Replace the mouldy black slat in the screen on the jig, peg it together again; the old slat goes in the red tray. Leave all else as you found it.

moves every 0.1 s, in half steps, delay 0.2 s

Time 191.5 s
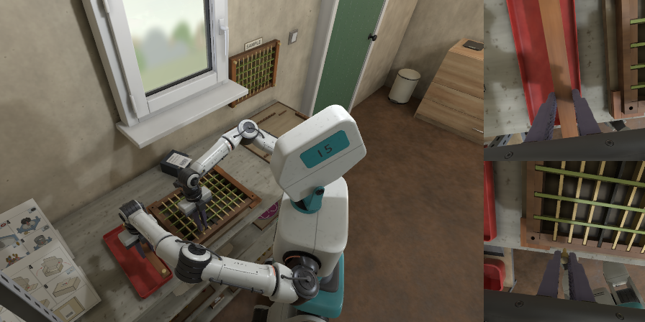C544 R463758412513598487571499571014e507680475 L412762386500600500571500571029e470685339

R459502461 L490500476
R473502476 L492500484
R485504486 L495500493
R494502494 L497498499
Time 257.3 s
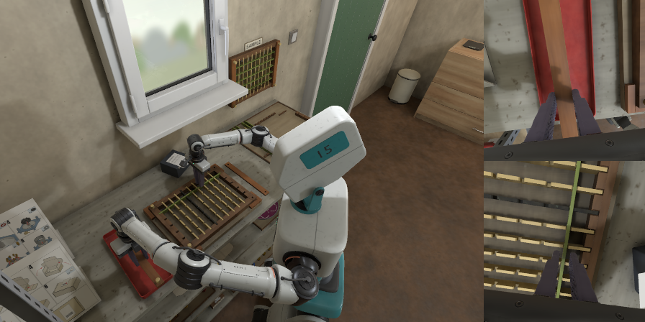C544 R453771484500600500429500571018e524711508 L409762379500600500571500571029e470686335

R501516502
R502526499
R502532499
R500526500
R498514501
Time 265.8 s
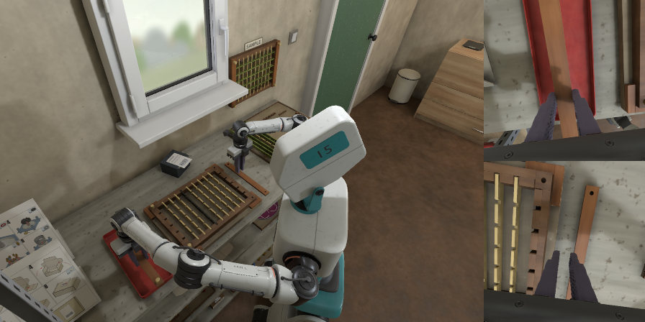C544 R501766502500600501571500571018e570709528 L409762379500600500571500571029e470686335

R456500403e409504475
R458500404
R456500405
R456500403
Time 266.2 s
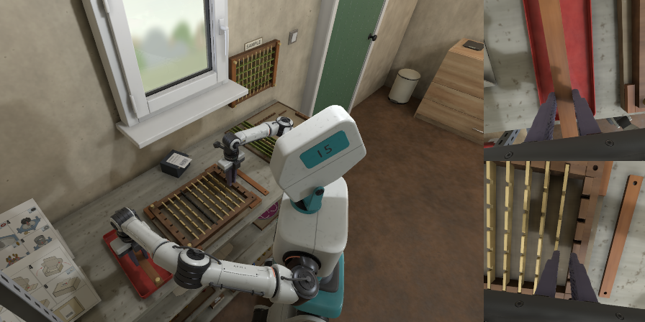C544 R491766480500600501571499571018e550710523 L409762379500600500571501571029e470686335

R456500403
R456502405
R457504407
R462508414
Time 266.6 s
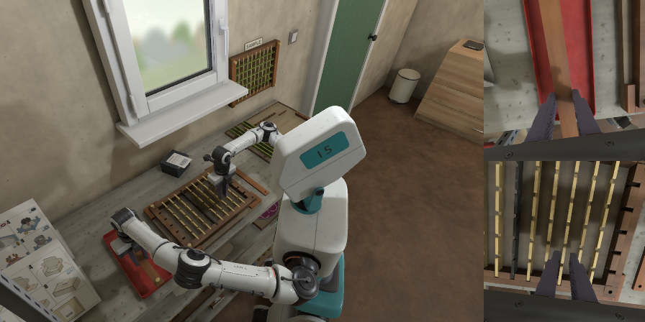C544 R481766458500600500571499571018e531710513 L409762379500600500571500571029e470686335

R466514427
R475518447
R488518470
R496512489
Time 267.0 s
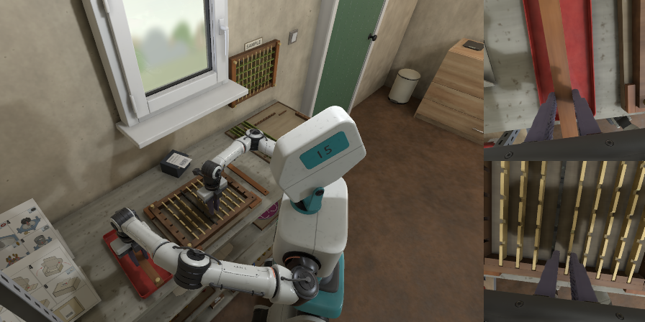C544 R473768439500600500571499571018e516711499 L409762379500600500571500571029e470686335

R497506497
hold
R500500500
hold
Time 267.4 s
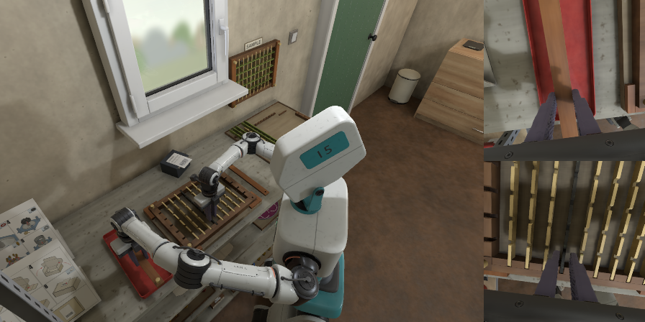C544 R471770435500600500571500571018e514712496 L409762379500600500571500571029e470686335

hold
hold
R500508500
R500516500
R501526502
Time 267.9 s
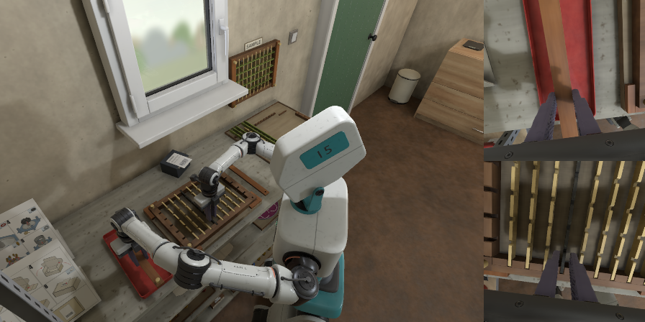C544 R471771435500600500571500571018e514713496 L409762379500600500571500571029e470686335

R501532502
R500526500
R500516500
R500508500
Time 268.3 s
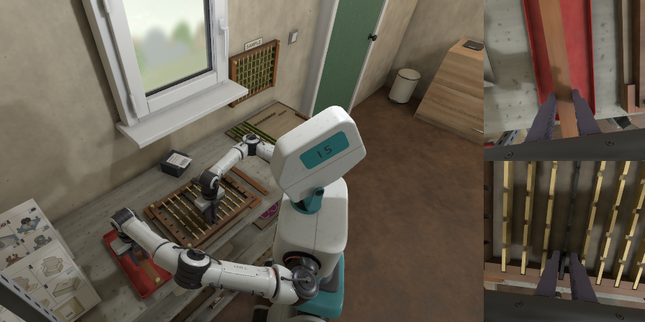C544 R471777435500600500571500571018e514715497 L409762379500600500571500571029e470686335

hold
hold
R500500500500500500482
hold
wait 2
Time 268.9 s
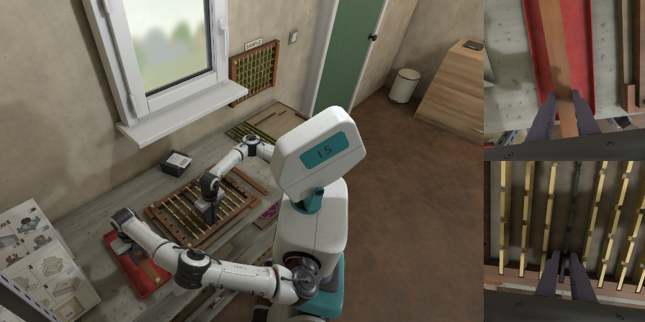C544 R471778435500600500571500571018e514716497 L409762379500600500571500571029e470686335

hold
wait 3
R500490500
R500480500
R500468500
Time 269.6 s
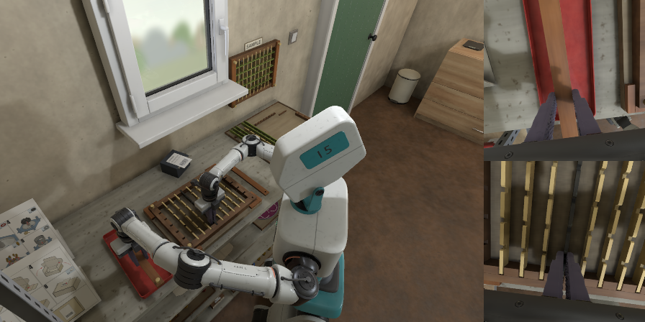C544 R471778435500600500571500571005e514716497 L409762379500600500571500571029e470686335

R503458503
R515458524
R532466548
R545478569
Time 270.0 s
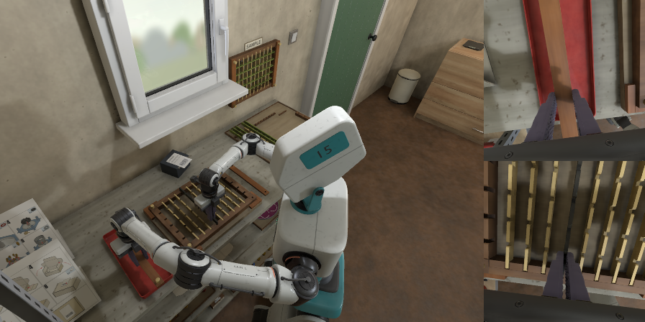C544 R471771436500600500571500571005e514713497 L409762379500600500571500571029e470686335

R554488583e570490567
R557494590
R557498590
R559500590
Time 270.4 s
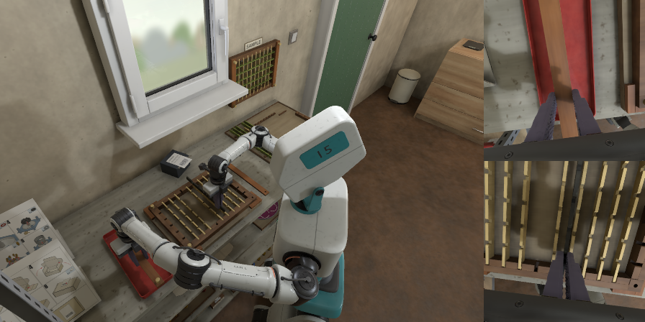C544 R480766450499600500571501571005e526711509 L409762379500600500571500571029e470686335

R559500590
R557500590
R556500589
R556500589
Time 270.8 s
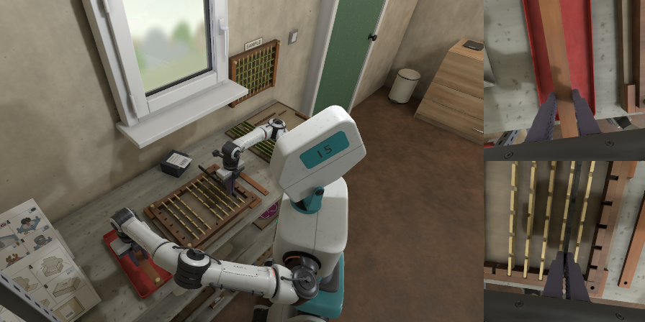C544 R493766470499600500571501571005e547710522 L409762379500600500571500571029e470686335

R557500590
R557500590
R556500589
R556500589
